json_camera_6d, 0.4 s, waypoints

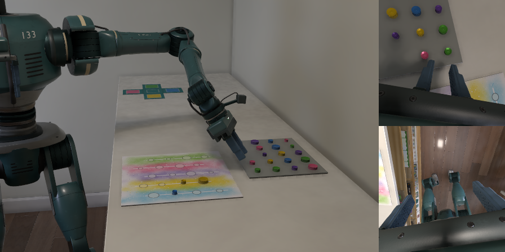R -446 -69 907, 0 95 33, -90 15 -42, 110. L 149 77 1175, 56 82 13, -26 31 -91, 29. Base. Camera 510, 0 -95 -33
{"right": {"position": [-0.446, -0.069, 0.907], "rotation": [0.444, 0.291, -0.847, -0.896, 0.149, -0.419], "gripper": 0.110}, "left": {"position": [0.149, 0.077, 1.175], "rotation": [0.789, -0.478, -0.386, -0.257, 0.315, -0.914], "gripper": 0.029}, "base": [0.000, 0.000, 0.000]}

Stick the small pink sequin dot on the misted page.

{"right": {"position": [-0.446, -0.069, 0.907], "rotation": [0.444, 0.291, -0.847, -0.896, 0.148, -0.419], "gripper": 0.110}, "left": {"position": [0.187, 0.075, 1.205], "rotation": [0.787, -0.482, -0.385, -0.254, 0.315, -0.914], "gripper": 0.029}, "base": [0.000, 0.000, 0.000]}
